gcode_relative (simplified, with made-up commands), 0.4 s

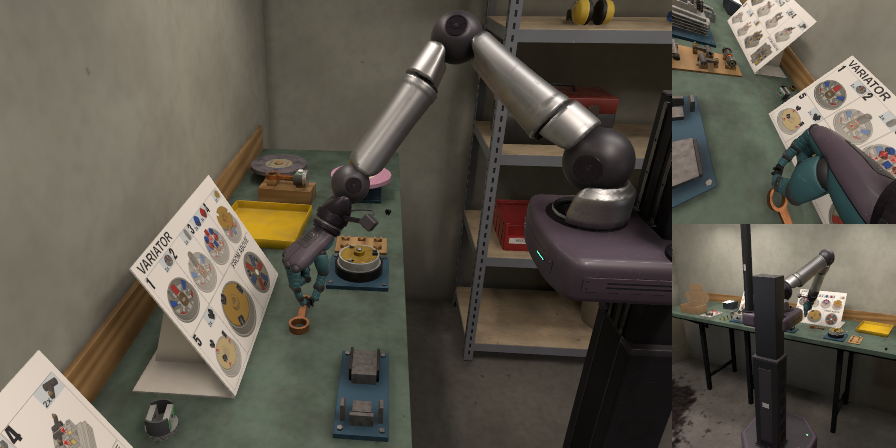R 573 56 116, -3 4 -100, 79 61 0, 5, tips 15 32 124, 16 59 126, 7 45 63, -10 42 56, -22 42 51. Base. Camera 443 925 709, 8 -89 -44, -100 -9 0

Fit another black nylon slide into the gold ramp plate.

G91 G1 X-18.3 Y-64.0 Z0.3 A0.8 B0.2 C-16.0 S0.0
